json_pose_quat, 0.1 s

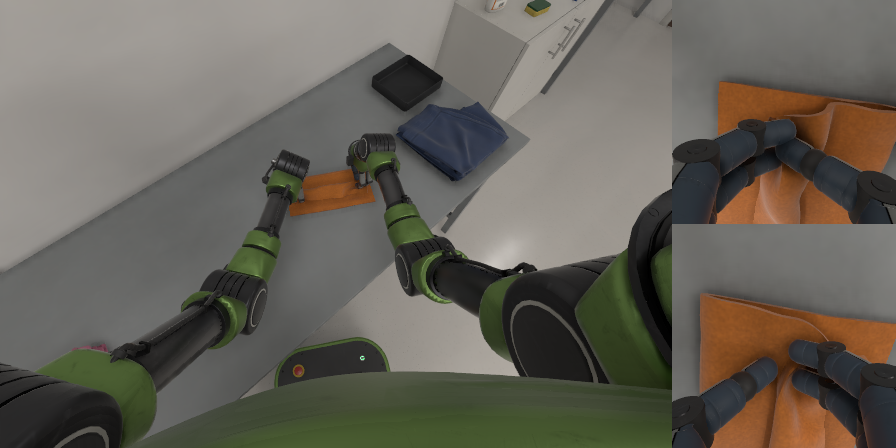R 656 -191 25, -3 0 -100, -96 -27 3, 8, tips 0 -13 145, 12 12 146, -12 12 147. L 627 16 33, -4 0 -100, 100 6 -4, 0, tips 0 3 140, 12 -1 142, -12 -7 145. Base. Camera 96 -12 883, 43 -8 -90, -18 -98 0
{"right": {"position": [0.656, -0.191, 0.025], "rotation": [0.009, 0.796, -0.605, -0.013], "gripper": 0.008, "thumb": [0.000, -0.013, 0.145], "index": [0.012, 0.012, 0.146], "middle": [-0.012, 0.012, 0.147]}, "left": {"position": [0.627, 0.016, 0.033], "rotation": [0.013, -0.685, -0.728, 0.013], "gripper": 0.000, "thumb": [0.000, 0.003, 0.140], "index": [0.012, -0.001, 0.142], "middle": [-0.012, -0.007, 0.145]}, "base": [0.000, 0.000, 0.000]}

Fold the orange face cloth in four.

{"right": {"position": [0.652, -0.192, 0.024], "gripper": 0.022, "thumb": [0.000, -0.021, 0.145], "index": [0.012, 0.023, 0.147], "middle": [-0.012, 0.022, 0.147]}, "left": {"position": [0.618, 0.016, 0.033], "thumb": [0.000, -0.012, 0.131], "index": [0.012, 0.010, 0.136], "middle": [-0.012, 0.010, 0.137]}}
